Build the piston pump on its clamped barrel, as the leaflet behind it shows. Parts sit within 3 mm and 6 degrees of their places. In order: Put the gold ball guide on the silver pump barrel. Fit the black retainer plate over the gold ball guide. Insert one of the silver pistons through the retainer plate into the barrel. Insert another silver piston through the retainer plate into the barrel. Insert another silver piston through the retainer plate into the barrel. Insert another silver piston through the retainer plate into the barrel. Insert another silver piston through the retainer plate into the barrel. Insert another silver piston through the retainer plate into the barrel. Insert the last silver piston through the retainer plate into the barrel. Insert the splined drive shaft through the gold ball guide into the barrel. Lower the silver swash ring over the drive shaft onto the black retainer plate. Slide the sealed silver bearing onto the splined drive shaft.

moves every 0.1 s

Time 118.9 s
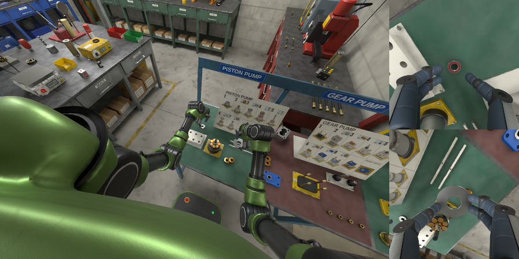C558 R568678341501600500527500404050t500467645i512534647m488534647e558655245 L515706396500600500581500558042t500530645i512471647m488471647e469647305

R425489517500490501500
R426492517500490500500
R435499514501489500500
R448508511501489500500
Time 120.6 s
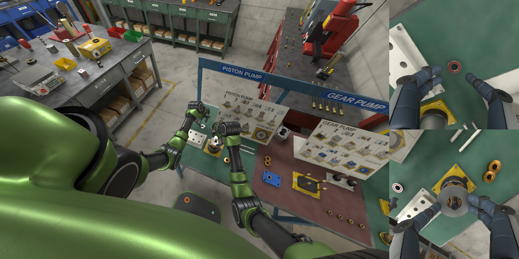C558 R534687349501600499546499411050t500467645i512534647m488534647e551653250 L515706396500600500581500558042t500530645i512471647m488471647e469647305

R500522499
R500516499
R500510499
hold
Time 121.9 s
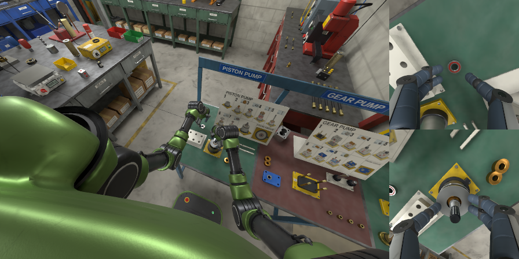C558 R534694349501600500546499411050t500467645i512534647m488534646e552654249 L515706396500600500581500558042t500530645i512471647m488471647e469647305

R501500498 L501507499
R501498498t500510498i500492498m500492498 L502514499
R501495499t500501500i500499500m500499500 L502520499
R500491499t500494501i500505500m500505500 L501521498
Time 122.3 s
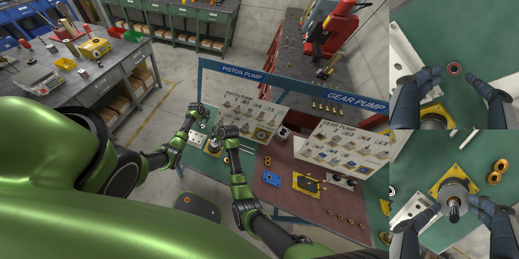C558 R534694349501600499546499411050t500467645i512534647m488534646e552654249 L515710396500600500581501558042t500530645i512471647m488471647e469647306

R500481499t500492501m500506500 L500519498
R501472498i500506500 L500516498
R506464493t500497500i500503500m500503500 L500510499
R515462486i500501500 L500505499
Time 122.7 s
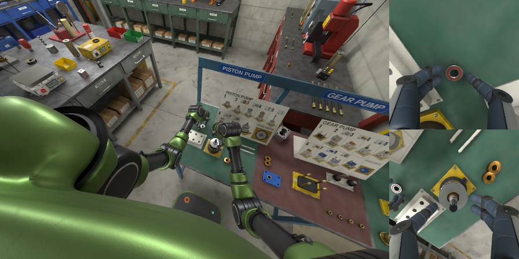C558 R535686348502600500546499411062t500460646i512539647m488539646e552653250 L516715396500600500581500558042t500530645i512471647m488471647e469647306

R528471474
R540483464
R549493456500500501500
R552500453
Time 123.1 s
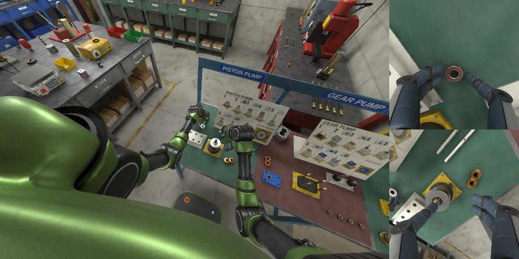C558 R547680338501600500546499411062t500460645i512539647m488539646e554655243 L515715396500600500581500558042t500530645i512471647m488471647e469647306

R552506453
R548511456500501500500
R538516465500501500500
R527519475
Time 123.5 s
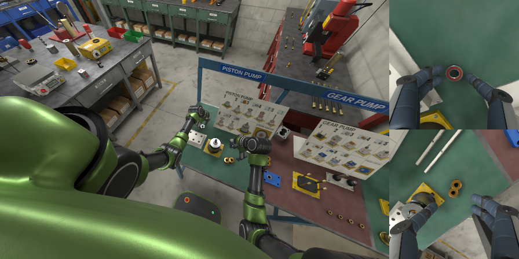C558 R561683326500600500546500411062t500460645i512539647m488539646e556657231 L515715396500600500581500558042t500530645i512471647m488471647e469647306

R515516486
hold
hold
hold
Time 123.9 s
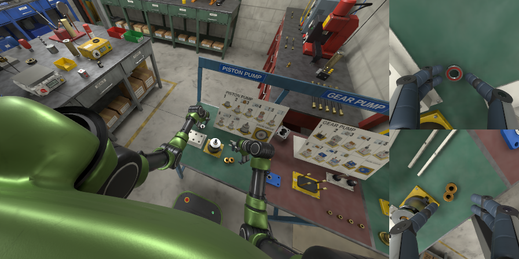C558 R564687323500600500546500411062t500460645i512539647m488539646e555657227 L515715396500600500581500558042t500530645i512471647m488471647e469647306

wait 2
Lt500496500i500505500m500505500
hold
Lt500496500i500505500m500505500
Lt500496500i500505500m500505500
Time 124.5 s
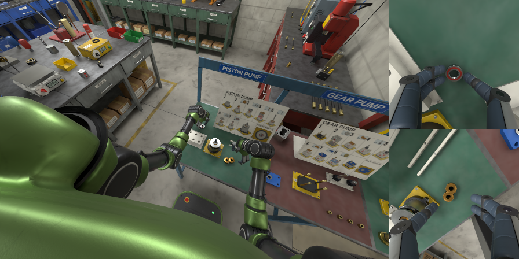C558 R564687323500600500546500411062t500460645i512539647m488539646e555657227 L515715396500600500581500558033t500526645i512476647m488476647e469647306

Lt500496500i500505500m500505500
Lt500496500i500505500m500505500
Lt500496501i500505500m500505500
Lt500496501i500505500m500505500
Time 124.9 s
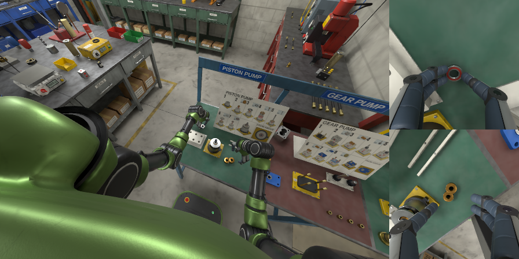C558 R564687323500600500546500411062t500460645i512539647m488539646e555657227 L515715396500600500581500558024t500522646i512481647m488481647e469647306

Lt500501500i500505500m500505500
Lt500497499i500502499m500502499
Lt500494497i500504498m500504498
Lt500492498
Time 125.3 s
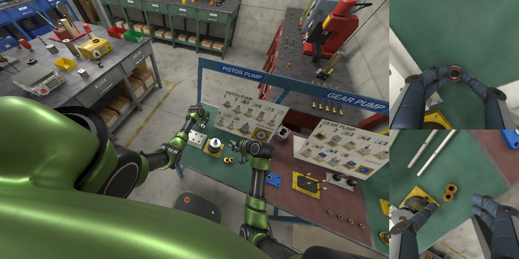C558 R564687323500600500546500411062t500460645i512539647m488539646e555657227 L515715396500600500581500558018t500519645i512483646m488484646e469647306

Li500504499m500503499
Lm500503499
Lt500495499i500505499m500504499
Lt500495498m500505498
Lt500494498i500506498m500506498
hold
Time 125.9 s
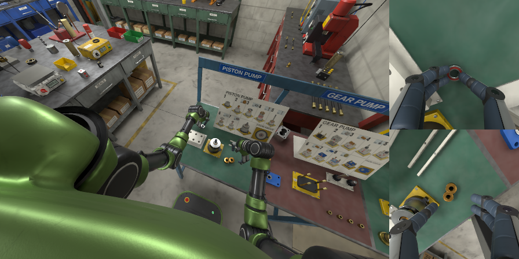C558 R564687323500600500545500411062t500460645i512539647m488539646e555657227 L515715396500600500581500558016t500517644i512483646m488484646e469647306

Lt500492497i500508497m500507497
L500496499
L500488499t500490496i500509497m500509497
L502476494500501500500
L506463485500503499500t500489496i500510497m500510497
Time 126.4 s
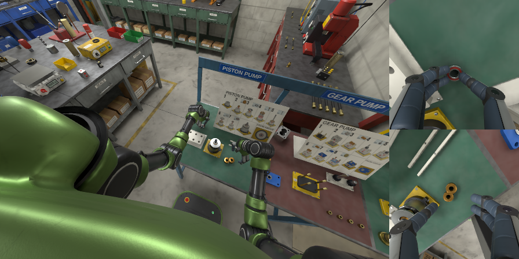C558 R564687323500600500546500411062t500460645i512539647m488539646e555657227 L515714396500600500581500558016t500517644i512483646m488484646e469647306

L511454471500504499500t500488495i500511496
L516451457500505500500t500487495m500511496
L520451446500504500500
L522453441500504500500t500486494i500512495m500512495
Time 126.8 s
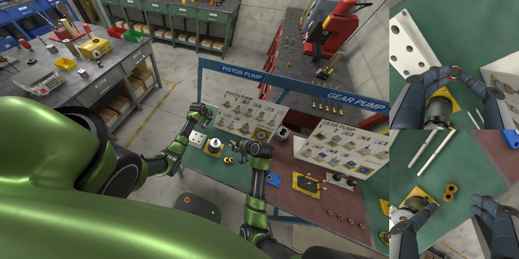C558 R564687323500600500546500411062t500460645i512539647m488539646e556657227 L520699386500600500584500554016t500517644i512484646m488484646e468651298

L523454438500504500500
L524454438499504500500
L524456437499504500500
L524458437499504500500
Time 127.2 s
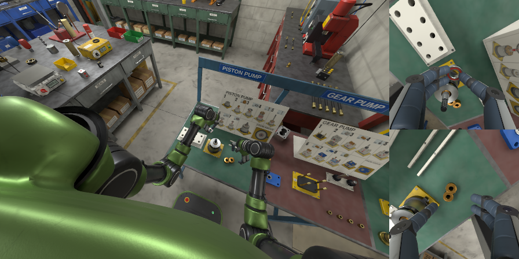C558 R564687323500600500546500411062t500460645i512539647m488539646e555657227 L527685367500600501586499551016t500517644i512484646m488484646e467654288

L522468442499504500500
L518483451499504500500
L512495466500504500500
L507501480
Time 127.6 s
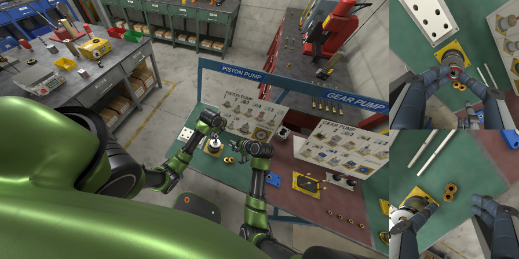C558 R564687324500600500546500411062t500460645i512539647m488539646e555657227 L533677351500600500588500547016t500517644i512484646m488484646e466655282

hold
hold
hold
hold
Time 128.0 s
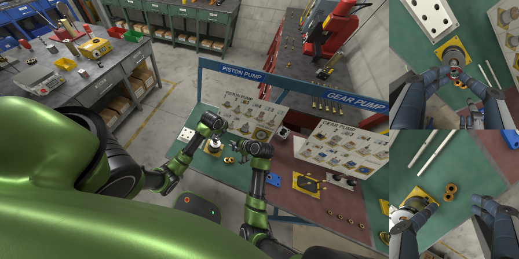C558 R564687323500600500546500411062t500460645i512539647m488539646e555657227 L534678349500600501589499546016t500517644i512484646m488484646e466655281

hold
L498504499498500500500
L498508500496500500500
L498510500
L499511500
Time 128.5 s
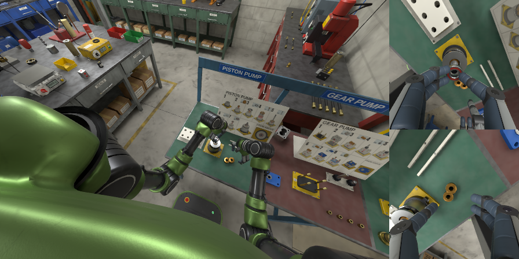C558 R564687323500600500546500411062t500460645i512539647m488539646e555657227 L534680349500600497589501546016t500517644i512484646m488484646e466655281

L499513499499500500500
L499515499
L499519498
L499523498
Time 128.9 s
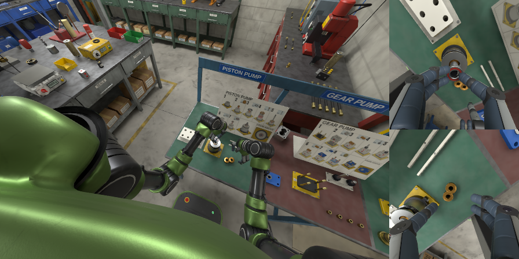C557 R564687324500600500546500411062t500460645i512539647m488539646e556657228 L534683350501600497589501546016t500517644i512484646m488484646e466655282

L499522499
hold
hold
hold
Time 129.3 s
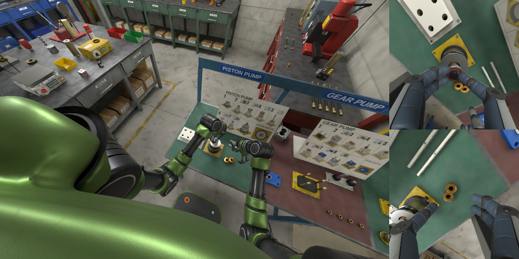C558 R564687324500600500546500411062t500460645i512539647m488539646e556657228 L534686350501600497589501546016t500517644i512484646m488483646e465656281

hold
hold
L498512498500500499500
L498517498501500498500
L498521498501500497500
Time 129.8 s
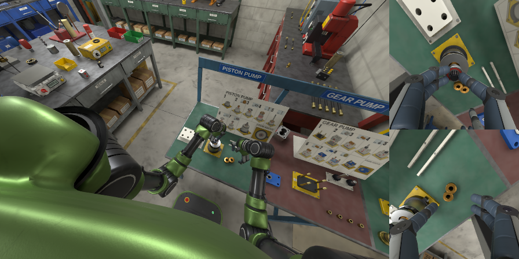C557 R564687324500600500545500411062t500460645i512539647m488539646e556657228 L534687350502600498589500546016t500517644i512484646m488483646e464656280

L498523498502500496500
L497524498502500496500
L497524498502500496500
L498520498501500497500
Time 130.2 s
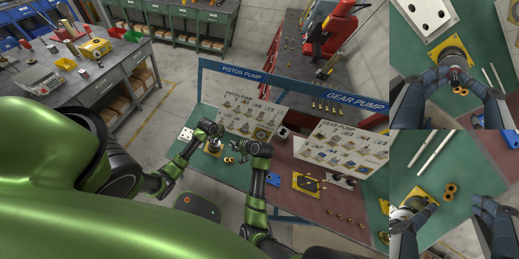C557 R564687324500600500545500411062t500460645i512539647m488539646e556657228 L534691350507600501589493546017t500517644i512483646m488483646e462656278

L498516498
L499511498
L499506499
L500502499498500503500
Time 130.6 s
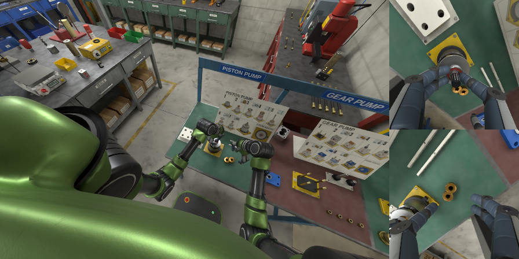C557 R564687324500600500546500411062t500460645i512539647m488539646e556657228 L534691350508600501588492546017t500517644i512484645m488484646e461657277

L500499499498500504500
L500498499
L499499499499500502500
hold
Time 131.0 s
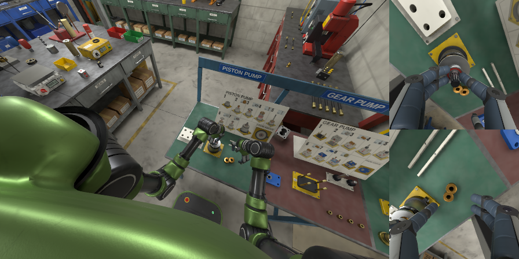C558 R564687324500600500545500411062t500460645i512539647m488539646e555657227 L534690349505600499589496546016t500517644i512484646m488484646e462656277

hold
hold
hold
hold
hold
L500500499
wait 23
L500499499t500488496i500509497m500510497
L500497499t500497499i500501499m500502499
L500492499t500507501i500493500m500493500
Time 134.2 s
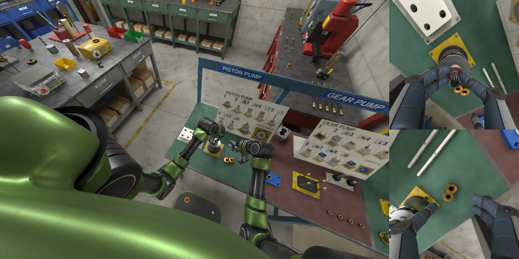C558 R564687324500600500546500411062t500460645i512539647m488539646e555657227 L534690349505600499589496546016t500517644i512484646m488484646e462656277

L499485500t500510502i500490501m500490501
L496474500500498500500t500511502i500489501m500489501
L489468502500496501500t500506501i500494501m500494501
L470473506500494501500m500498500
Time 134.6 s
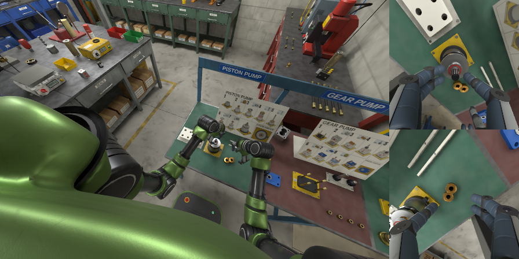C558 R564687323500600500546500411062t500460645i512539647m488539646e555657227 L533684350505600499588496547036t500527646i512474646m488474647e462656278

L451484510500493502500
L435496513500492502500
L427502514500493502500
L425505515500493502500
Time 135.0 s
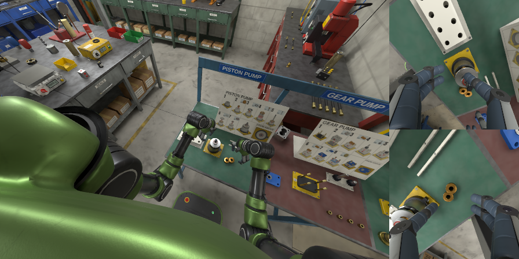C558 R564687323500600500546500411062t500460645i512539647m488539646e555657227 L516681353503600499584498554036t500527646i512474647m488474647e458657275

L425506515500493502500
L427508515500493502500
L430509515500493502500
L441512512500493502500
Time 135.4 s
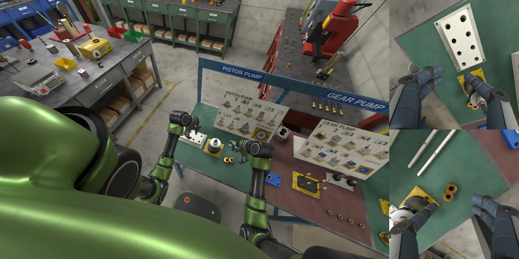C558 R564687324500600500546500411062t500460645i512539647m488539646e556657227 L494683358502600499580499560036t500527646i512474647m488474647e455657271

L455513509501493502500
L472510505501494502500
hold
hold
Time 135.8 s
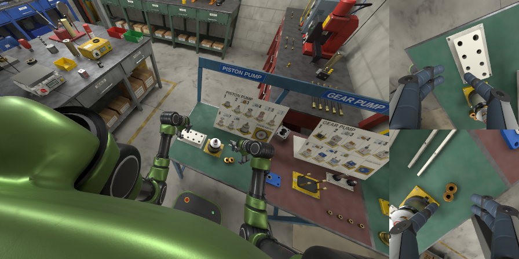C558 R564687324500600500545500411062t500460645i512539647m488539646e556657227 L482687361501600500576500565036t500527646i512474647m488474647e454657268

hold
hold
hold
hold
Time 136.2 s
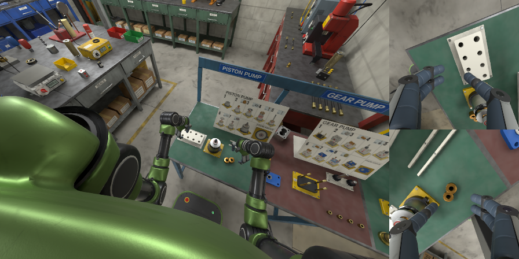C558 R564687324500600500546500411062t500460645i512539647m488539646e556657227 L482687361500600500575500566036t500527646i512474647m488474647e454657268

hold
L500499498
hold
hold
